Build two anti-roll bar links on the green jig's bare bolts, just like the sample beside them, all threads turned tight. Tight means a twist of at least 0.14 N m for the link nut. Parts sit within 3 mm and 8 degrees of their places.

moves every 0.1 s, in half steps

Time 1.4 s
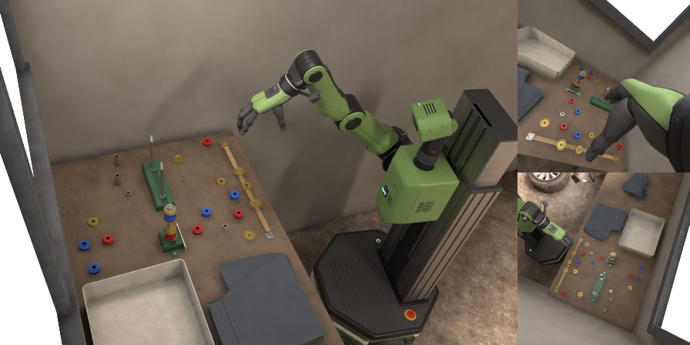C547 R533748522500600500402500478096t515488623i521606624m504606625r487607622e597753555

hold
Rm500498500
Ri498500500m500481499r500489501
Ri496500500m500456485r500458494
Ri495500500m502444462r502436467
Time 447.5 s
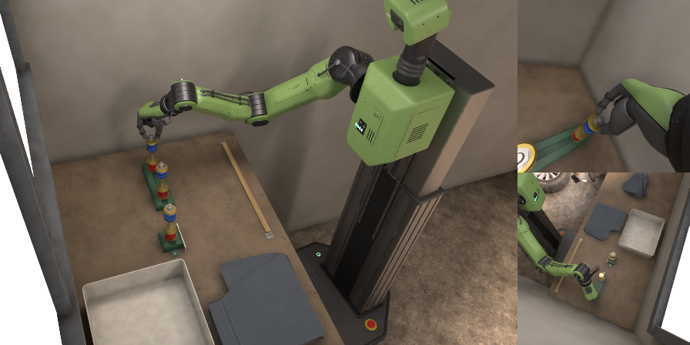C547 R451785545499600501411499546005t503532625i528560626m507545570r490542562e531769568

Rt503511499i498490498
Rt510513497i494487496
Rt511508499i494490497
hold
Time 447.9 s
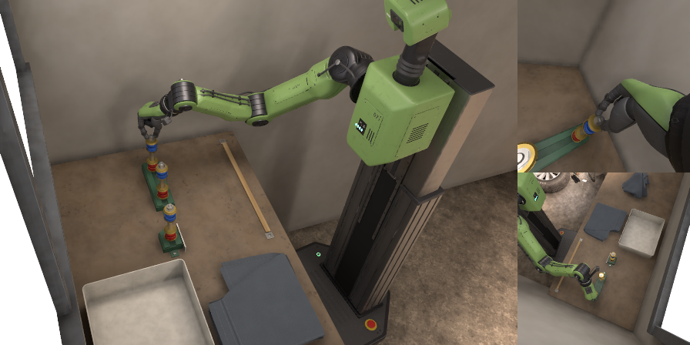C547 R451785545499600501411499546000t506537625i525556626m507545570r490542562e531769568

Rt510507499i495492497
Rt510509497i496491496
Rt511509497i496490496
Rt511511496i496490495
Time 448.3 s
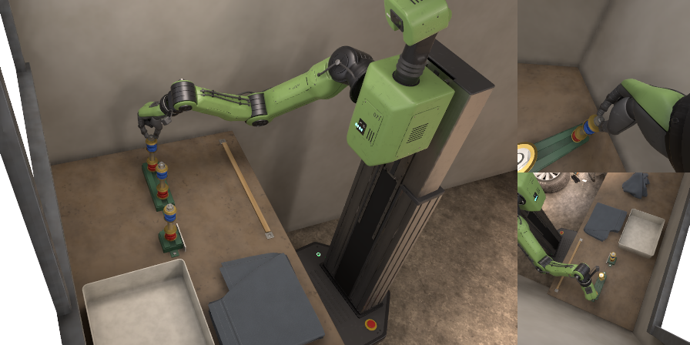C547 R450785545499600501411499546002t509534625i522558626m507545570r490542562e531769568

Ri496489495
Rt509513496i496489496
Rt508514495
Rt504500499i498501500
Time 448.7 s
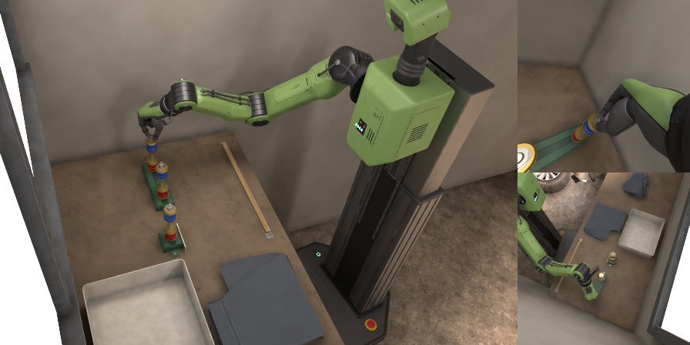C547 R451785545499600501411499546005t515533625i516559626m507545570r490542562e531769568

Rt503498499i499503500
Rt502496500i499505500
Rt499497500i501504500
Rt493499500i506502500
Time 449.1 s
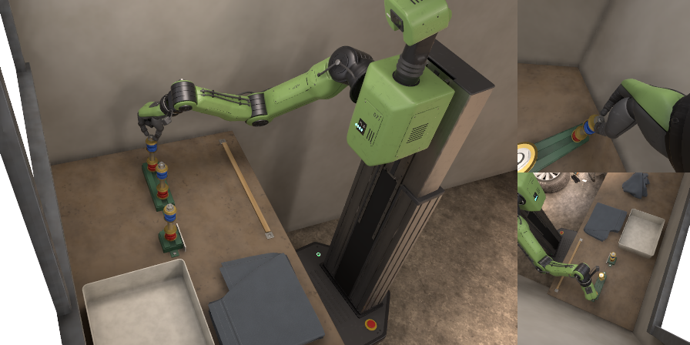C547 R451785545499600501411499546011t516529625i516564626m507545570r490542562e531769568

Rt488502500i511498500
Rt487506500i512495500
Rt492507500i507493500
Rt500509499i500491498
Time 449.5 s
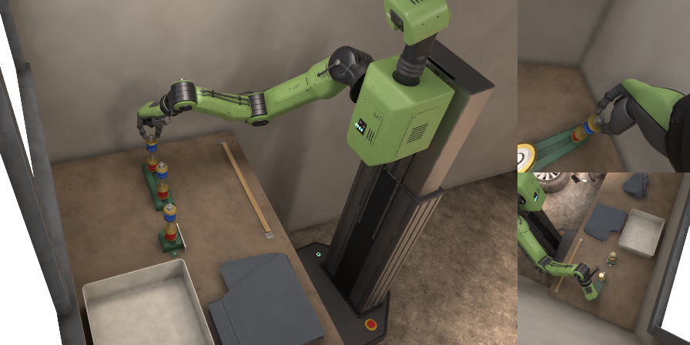C547 R451785545499600501411499546003t503534625i528559626m507545570r490542562e531769568

Rt507512499i495488497
Rt510512498i494487496
Rt511507499i496491497
Ri496492497
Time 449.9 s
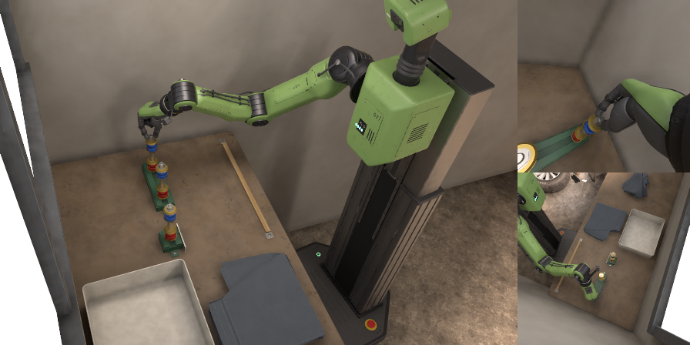C547 R450784545499600501411499546000t506537625i525556626m507545570r490542562e531769568

Rt511507498i496491496
Rt511509497i495491495
Ri495490495
Rt510511496i495490495
